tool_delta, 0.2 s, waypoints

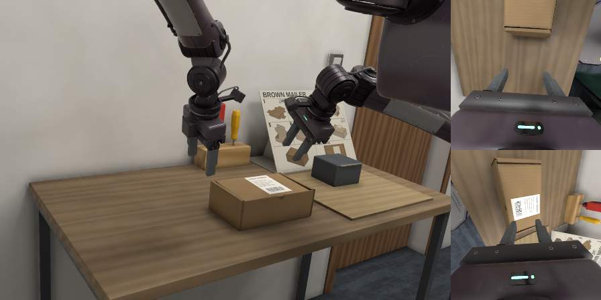R 196 287 1074, -27 86 42, -47 -50 73, 40. L -25 306 973, 1 95 31, 54 25 -80, 75. Base. Camera 487, 3 27 96, 100 -10 0

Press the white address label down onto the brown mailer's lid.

done
